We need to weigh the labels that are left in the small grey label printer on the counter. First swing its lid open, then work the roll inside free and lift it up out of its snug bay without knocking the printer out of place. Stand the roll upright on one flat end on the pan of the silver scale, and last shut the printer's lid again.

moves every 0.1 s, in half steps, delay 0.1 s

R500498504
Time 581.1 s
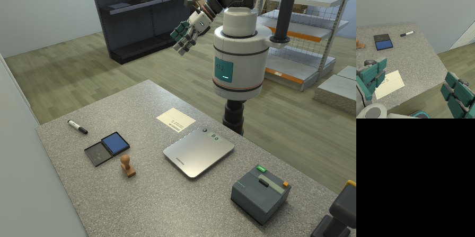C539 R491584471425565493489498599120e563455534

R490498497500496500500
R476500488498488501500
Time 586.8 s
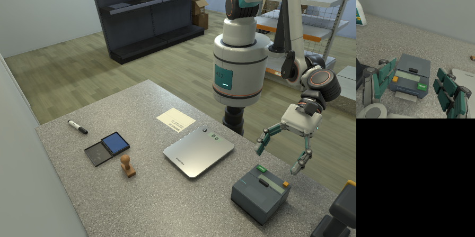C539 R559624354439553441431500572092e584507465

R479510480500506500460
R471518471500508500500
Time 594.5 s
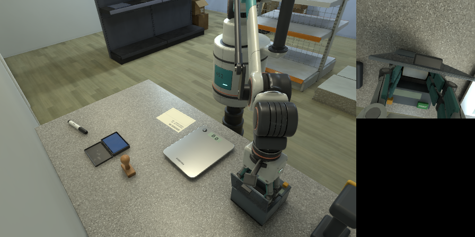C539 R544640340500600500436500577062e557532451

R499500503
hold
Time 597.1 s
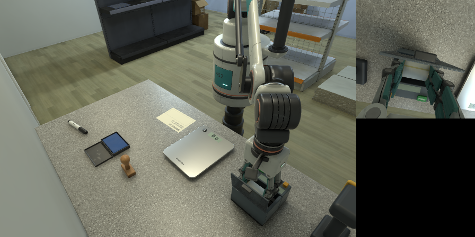C539 R544634340500600500436500577055e557529452

hold
R499478503
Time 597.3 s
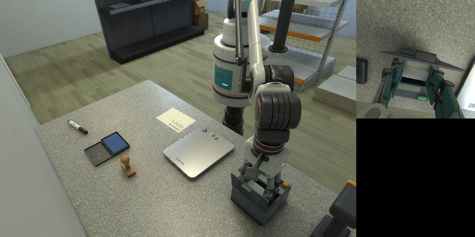C539 R544634340500600500436500577055e558529452

R500456504
R497436510496500501500
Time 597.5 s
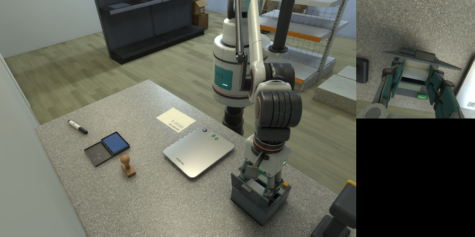C539 R544632339500600500436500577055e557528452

R493432516496502506500
R478450537491506514500
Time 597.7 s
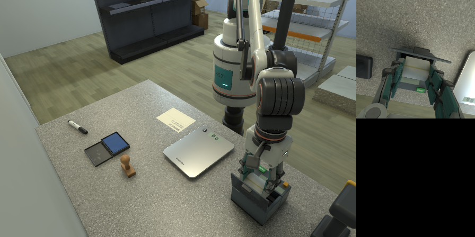C539 R543625340499600499436500577055e558524454

R465474557484508524500
R458488568481510529500
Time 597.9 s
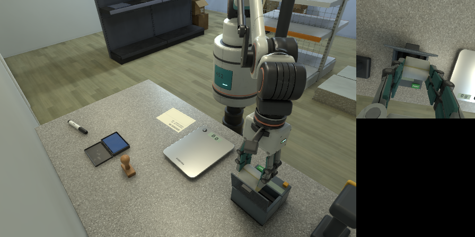C539 R540621345492600495438499579055e558516458

R459494570484510530500
R458498568484510530500
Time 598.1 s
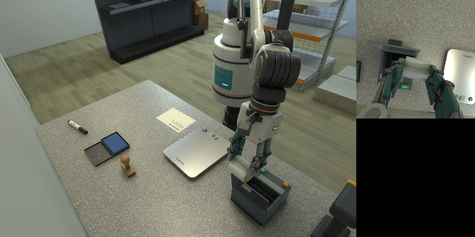C539 R535620353481597488442499581055e560506465

R458502566482512531500
R458506566482512531500
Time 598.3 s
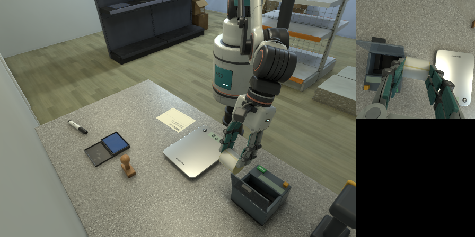C539 R531620360469594482445498583055e561500470

R458508566484512530500
R458512566484512530500
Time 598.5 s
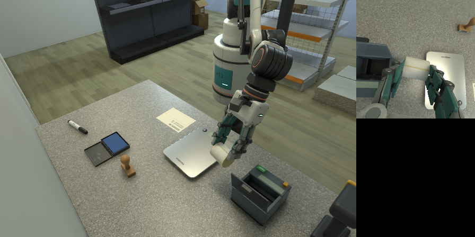C539 R526621367458588478449498586055e562496473

R458514566482512531500
R456516567482510531500
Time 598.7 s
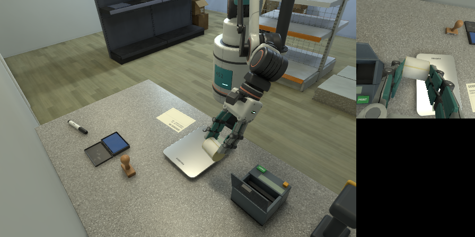C539 R521623374447581474453498588055e562495474

R457522565483510528500
R459536559486510525500
